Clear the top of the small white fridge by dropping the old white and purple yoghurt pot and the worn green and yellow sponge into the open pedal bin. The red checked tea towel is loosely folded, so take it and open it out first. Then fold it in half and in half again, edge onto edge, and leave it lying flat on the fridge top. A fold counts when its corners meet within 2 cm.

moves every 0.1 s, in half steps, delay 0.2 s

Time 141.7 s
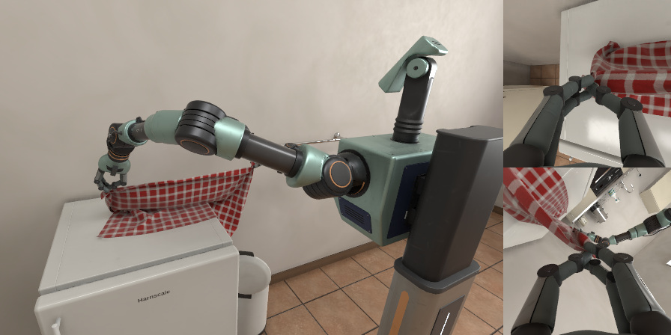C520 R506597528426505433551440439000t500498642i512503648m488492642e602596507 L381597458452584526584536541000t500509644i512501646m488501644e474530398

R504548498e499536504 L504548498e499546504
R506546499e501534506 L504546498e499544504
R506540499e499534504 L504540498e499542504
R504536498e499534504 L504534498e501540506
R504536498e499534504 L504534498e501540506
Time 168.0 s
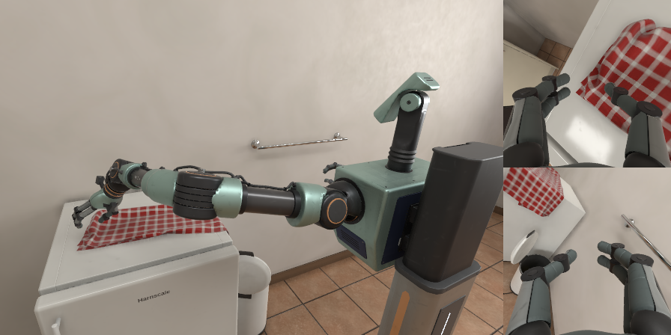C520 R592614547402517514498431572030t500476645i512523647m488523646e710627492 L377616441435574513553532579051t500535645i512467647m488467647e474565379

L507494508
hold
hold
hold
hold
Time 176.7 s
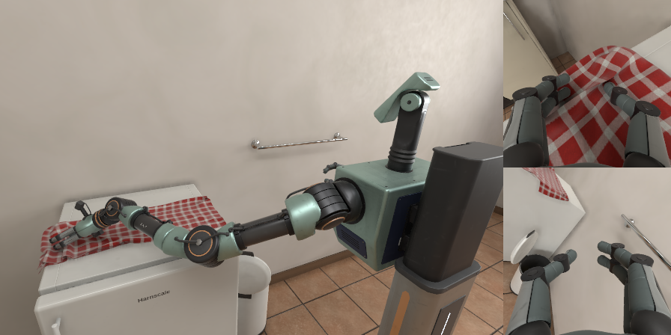C520 R592614547402517514498431572030t500476645i512523647m488523646e710627492 L353632437415552504514516598048t500533646i512468647m488468647e474609400

L565424511485520477500t500470487i500525492m500525492
L570452515488516480500t500512504i500493502m500493502
L541480510494508488500
Lm500483506
Li500492502
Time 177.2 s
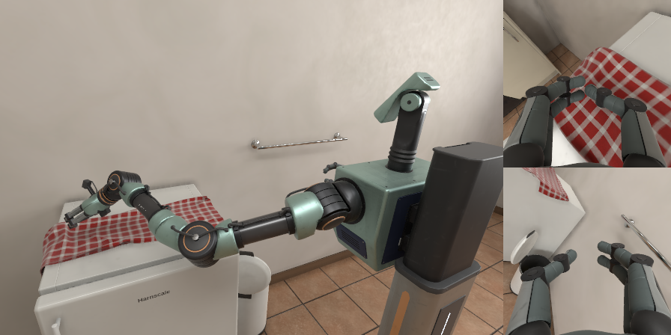C520 R592614547402517514498431572030t500476645i512523647m488523646e710627492 L365619440424565508529523593022t500519643i512480645m488480645e472601392

L501498498 E504499
Lm500499500 E523496
E552491
E578487
E585486
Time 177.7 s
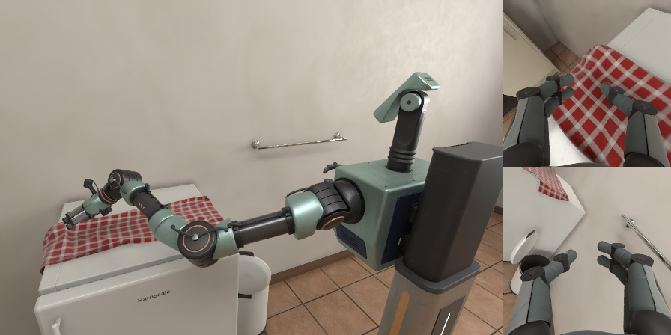C520 R592614547402517514498431572030t500476645i512523647m488523646e710627492 L365619440425565508530522593039t500529645i512472646m488472647e472601392

E569489
hold
hold
hold
hold
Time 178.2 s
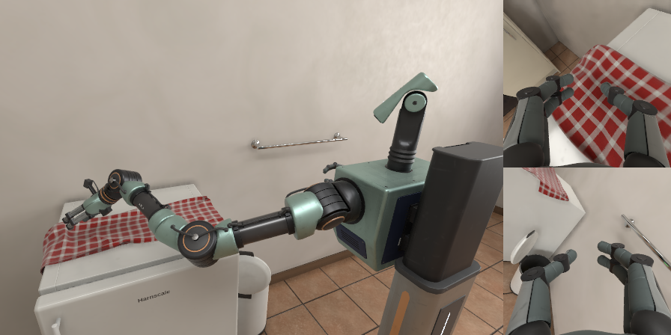C520 R592614547402517514498431572030t500476645i512523647m488523646e710627492 L365619440425565508530522593039t500529645i512472646m488472647e472601392

hold
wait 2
R504496498 L504494498
R504484498e500486500 L504482498e500488500
R504470498e497472499 L504468498e501472502
R502456499e497462499 L502454499e499460503
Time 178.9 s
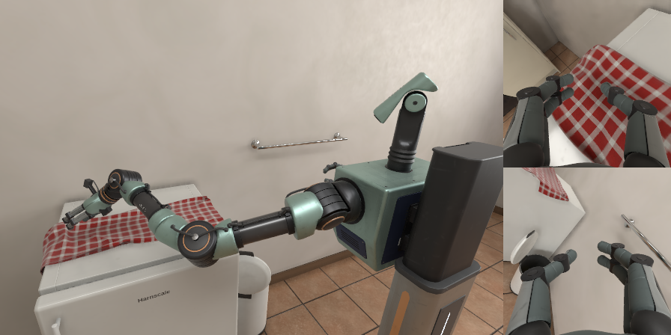C520 R592613547402517514498431572030t500476645i512523647m488523646e710625492 L365618440425565508530522593039t500529645i512472646m488472647e472600392

R504446498e500454504 L502444499e498456505
R502446499e500452504 L502444499e498456505
R502454499e498458501 L504454498e499458503
R502454499e498460501 L504454498e501458502
R504456498e498460501 L504454498e501460502
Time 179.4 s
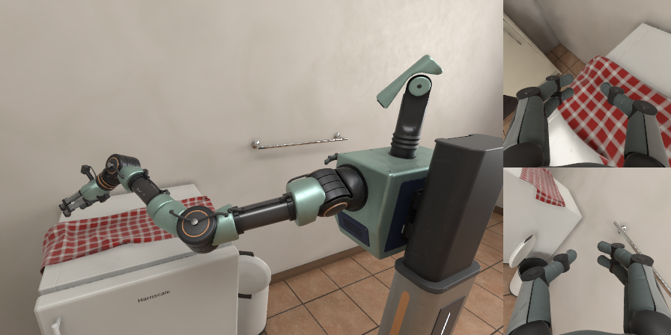C520 R592600547402517514498431572030t500476645i512523647m488523646e710614493 L365605440425565508530522593039t500529645i512472646m488472647e472589392

R504460498e499462498 L502458499e499462503
R504460498e497462499 L502458499e501460502
R502456499e497462499 L502456499e501458502
R502456499e497460499 L504456498e501458502
R504462498e495464496 L504462498e500460500
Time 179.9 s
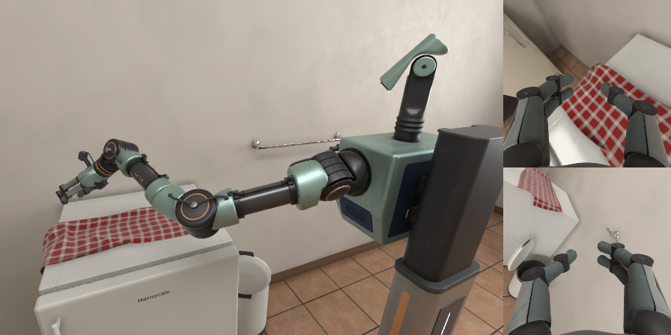C520 R592589547402517514498431572030t500476645i512523647m488523646e710602493 L365594440425565508530522593039t500529645i512472646m488472647e472578392

R504476498e494476494 L504474498e502470499
hold
L502496499
hold
hold
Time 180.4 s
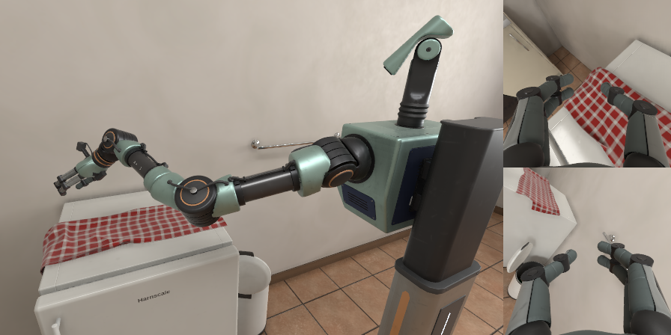C520 R592584547402517514498431572030t500476645i512523647m488523646e710597492 L365589440425565508530522593039t500529645i512472646m488472647e472572392

hold
L529500507496504497500
L558508519494510492500
L580514527492514486500
L592518532491516482500
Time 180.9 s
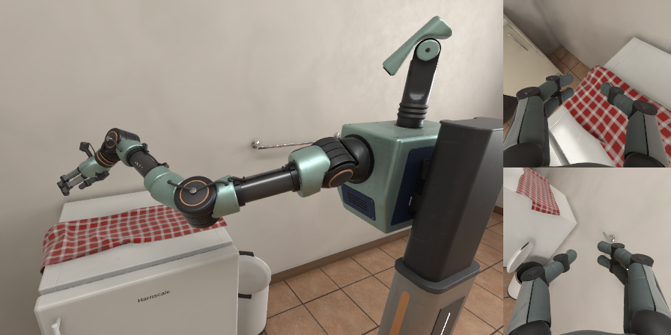C520 R592584547402517514498431572030t500476645i512523647m488523646e710597492 L370590442427567509533524591039t500529645i512472646m488472647e473570387

L600520535490516481500
L604520537490516481500
L604520537490518481500
L600520535491518480500
L600520535491518480500
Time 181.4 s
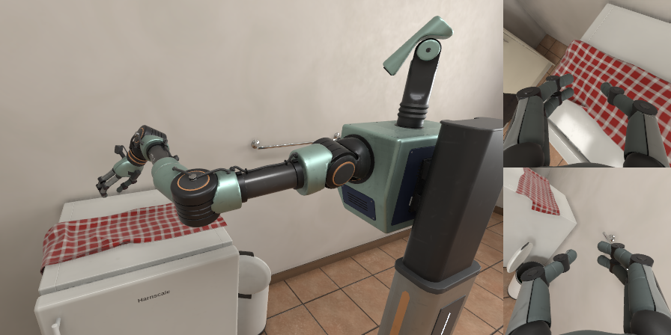C520 R592584547402517514498431572030t500476645i512523647m488523646e710597492 L393596451438578512548525584039t500529645i512472646m488472647e473562379

L600520535492518481500
L600520535495520482500
L600520535498520483500
L600520535498520483500
L599522533498520483500
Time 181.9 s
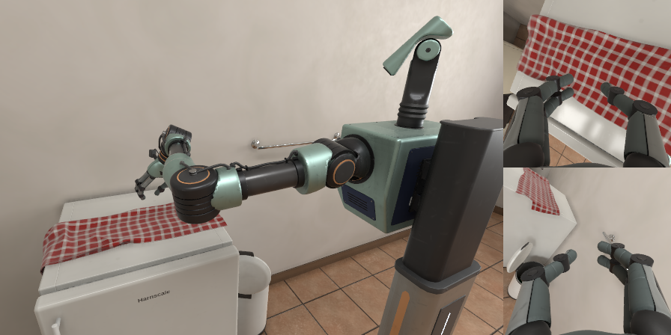C520 R592584547402517514498431572030t500476645i512523647m488523646e710597492 L422603462455588516567521571039t500529645i512472646m488472647e473560377

L599524533496520484500
L597526529496520484500
L595534521493520483500
L594542511491520484500
L584544500490518485500
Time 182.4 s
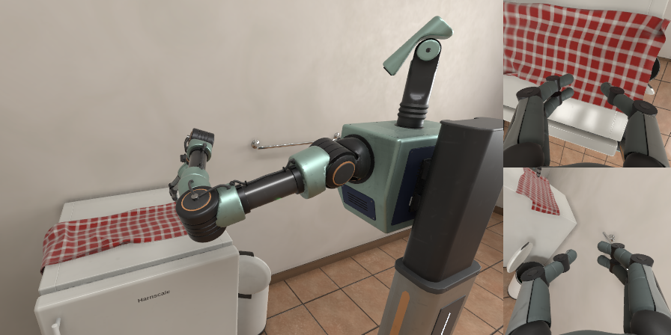C520 R592584547402517514498431572030t500476645i512523647m488523646e710597492 L448610470472594519581513557039t500529645i512472646m488472647e476578384

L570542492489516488500
L556536490492512489500
L541528492494508492500
L522514495495506496500
L508504498
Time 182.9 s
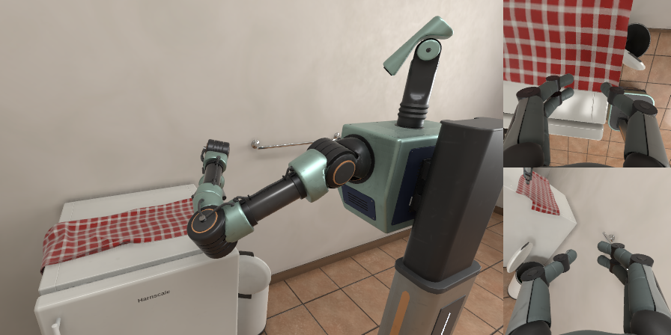C520 R592584547402517514498431572030t500476645i512523647m488523646e710597492 L465621470484598515589508545039t500529645i512472646m488472647e481590386

hold
hold
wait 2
L501518497
L501540497
L501548497
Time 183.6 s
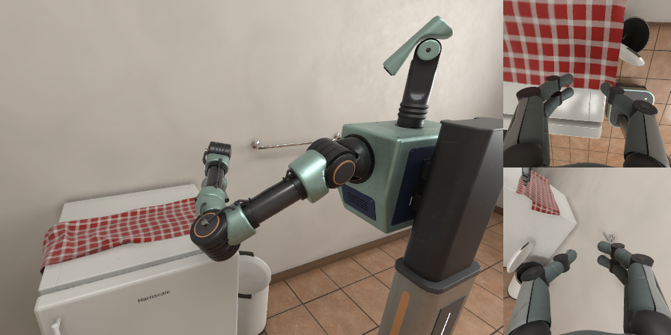C520 R592584547402517514498431572030t500476645i512523647m488523646e710597492 L466621470485598514590508544039t500529645i512472646m488472647e482591387

L501542497
L501534497
L502524499
L502512499
hold
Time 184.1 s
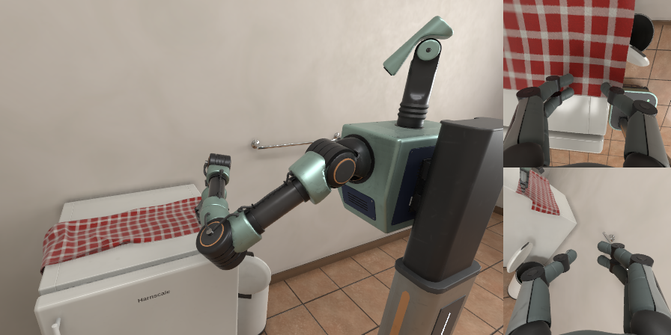C520 R592584547402517514498431572030t500476645i512523647m488523646e710597492 L466633470485598514590508544039t500529645i512472646m488472647e487598386

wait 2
L499502498t500501501
hold
L499504498
Lt500502501
hold
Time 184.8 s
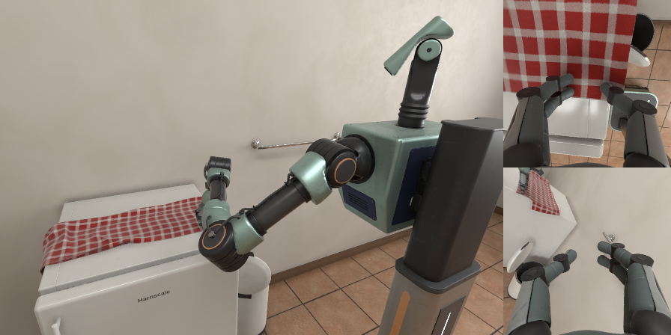C520 R592584547402517514499431572030t500476645i512523647m488523646e710597492 L466634470485598514590507544039t500528645i512472646m488472647e487598386

hold
Lt500496500i500505500m500505500
Lt500495500
Lm500505500
Lt500495500i500505500m500505500
Lt500495500i500505500m500505500
L498504496m500505500
Lt500496500i500505500m500505500
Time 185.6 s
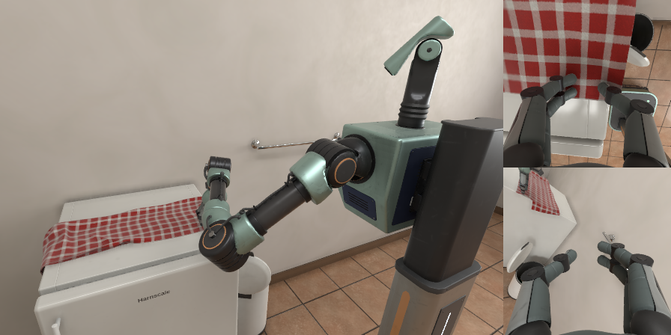C520 R593584547402517514499431572030t500476645i512523647m488523646e710597492 L466634470485598514590507544028t500523645i512478646m488478647e487598386

Lt500496500i500505500m500505500
L498504496t500496500i500505500m500505500
Lt500496500i500505500m500505500
Lt500496500i500505500m500505500
L499506498t500496500i500505500m500505500
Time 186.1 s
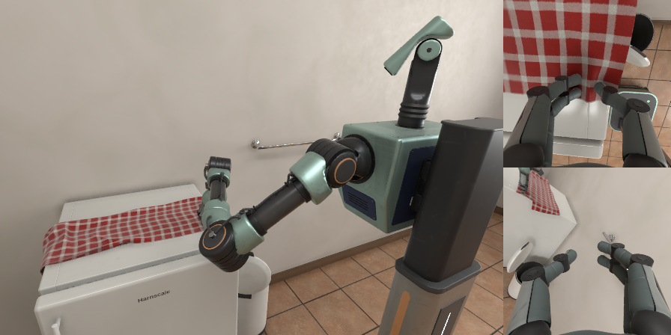C520 R592584547402517514498431572030t500476645i512523647m488523646e710597492 L466634470485598514590507544017t500519645i512485646m488485647e487598386

Lt500496500i500505500m500505500
Lt500496500i500505500m500505500
L501504497t500496500i500505500m500505500
Lt500496500i500505500m500505500
L502506499t500496501i500505500
